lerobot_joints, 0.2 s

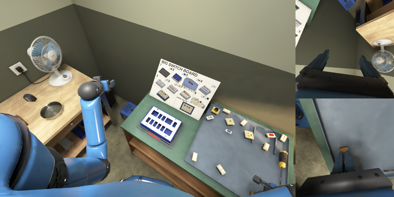R joints 66 -3 103 0 -100 46, 218 -523 31, 0 0 -100, 93 -37 0, 9. L joints 17 6 133 0 -87 0, 542 359 319, 75 23 -62, -30 96 0, 94. Torso joints 737. Base. Camera 102 15 854, 58 13 -80, 21 -98 0
{"right_j1.pos": 65.6, "right_j2.pos": -3.0, "right_j3.pos": 102.7, "right_j4.pos": -0.2, "right_j5.pos": -99.9, "right_j6.pos": 46.3, "right_grip.pos": 9, "left_j1.pos": 17.2, "left_j2.pos": 5.6, "left_j3.pos": 133.2, "left_j4.pos": 0.0, "left_j5.pos": -87.3, "left_j6.pos": -0.1, "left_grip.pos": 100, "t1.pos": 737.0, "forward.pos": 0.0, "left.pos": 0.0, "turn_left.pos": 0.0}

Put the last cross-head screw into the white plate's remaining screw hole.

{"right_j1.pos": 65.6, "right_j2.pos": -3.0, "right_j3.pos": 102.7, "right_j4.pos": -0.2, "right_j5.pos": -99.9, "right_j6.pos": 46.3, "right_grip.pos": 0, "left_j1.pos": 17.2, "left_j2.pos": 5.6, "left_j3.pos": 133.2, "left_j4.pos": 0.0, "left_j5.pos": -87.3, "left_j6.pos": -0.1, "left_grip.pos": 100, "t1.pos": 737.0, "forward.pos": 0.0, "left.pos": 0.0, "turn_left.pos": 0.0}
